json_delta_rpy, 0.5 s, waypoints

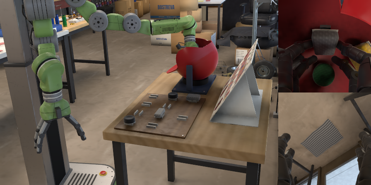R 260 -550 95, 0 0 -100, 78 63 0, 126, tips 18 -74 147, 18 74 147, -18 74 147, -18 -74 147. L 658 250 85, 11 -46 -88, -62 66 -42, 37, tips 18 27 146, 18 -27 146, -18 -23 147, -18 22 147. Base. Camera 730 -1446 629, -20 91 -36, 98 19 -6

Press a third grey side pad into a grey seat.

{"right": {"position": {"x": 0.6, "y": 0.2, "z": -0.1}, "middle": {"middle_x": 0.0, "middle_y": -0.1, "middle_z": 0.0}, "ring": {"ring_x": 0.0, "ring_y": 0.1, "ring_z": 0.0}}, "left": {"position": {"x": -0.3, "y": -1.0, "z": -1.7}, "rotation": {"roll": -0.1, "pitch": 0.1, "yaw": -0.1}, "grip": 0.18, "thumb": {"thumb_x": 0.0, "thumb_y": -29.0, "thumb_z": -12.0}, "index": {"index_x": 0.0, "index_y": 42.5, "index_z": -21.3}, "middle": {"middle_x": 0.0, "middle_y": 43.0, "middle_z": -26.0}, "ring": {"ring_x": 0.0, "ring_y": -42.0, "ring_z": -26.0}}, "base": {"forward": 0.1, "left": 0.1, "turn_left": 0.0}}
